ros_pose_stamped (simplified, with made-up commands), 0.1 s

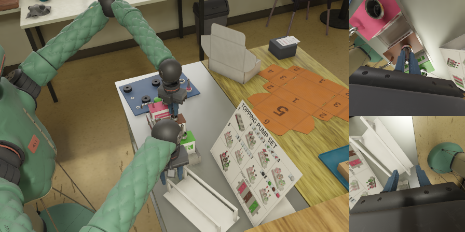R 640 -300 201, 0 0 -100, -99 -17 0, 46. L 702 63 165, 0 -1 -100, 79 -61 0, 12. Camera 597 -959 1082, 8 73 -68, 99 -16 -6
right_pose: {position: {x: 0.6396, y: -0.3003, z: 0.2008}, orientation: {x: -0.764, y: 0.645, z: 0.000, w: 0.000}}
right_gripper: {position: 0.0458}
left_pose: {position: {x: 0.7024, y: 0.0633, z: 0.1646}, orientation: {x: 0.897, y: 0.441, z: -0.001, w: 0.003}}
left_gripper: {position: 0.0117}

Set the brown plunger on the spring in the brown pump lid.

right_pose: {position: {x: 0.6398, y: -0.3004, z: 0.2008}, orientation: {x: -0.764, y: 0.645, z: 0.000, w: 0.001}}
left_pose: {position: {x: 0.7023, y: 0.0632, z: 0.1622}, orientation: {x: 0.898, y: 0.441, z: -0.002, w: 0.002}}
left_gripper: {position: 0.0257}
